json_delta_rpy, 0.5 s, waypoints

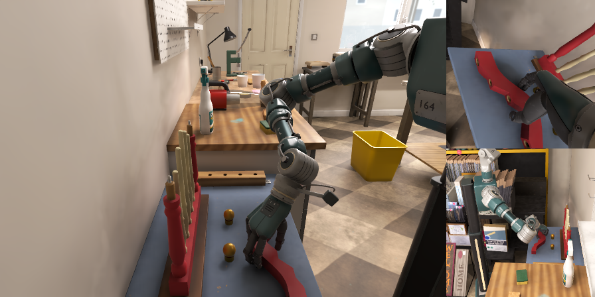R 435 -46 804, 0 0 -100, 92 40 0, 61, tips 15 9 124, 24 84 125, 6 85 125, -10 41 66, -21 39 60. Base. Camera 653 389 1295, -23 -88 -41, -97 25 -1

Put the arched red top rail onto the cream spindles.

{"arm": {"position": {"x": 0.4, "y": 0.0, "z": 0.2}, "rotation": {"roll": 0.1, "pitch": 0.1, "yaw": -0.5}, "grip": 0.45, "thumb": {"thumb_x": 0.1, "thumb_y": 8.6, "thumb_z": 0.0}, "index": {"index_x": 0.0, "index_y": -9.9, "index_z": 0.0}, "middle": {"middle_x": 0.0, "middle_y": -9.9, "middle_z": 0.1}, "ring": {"ring_x": -0.1, "ring_y": 0.0, "ring_z": 0.0}, "little": {"little_x": 0.2, "little_y": 0.0, "little_z": 0.1}}}
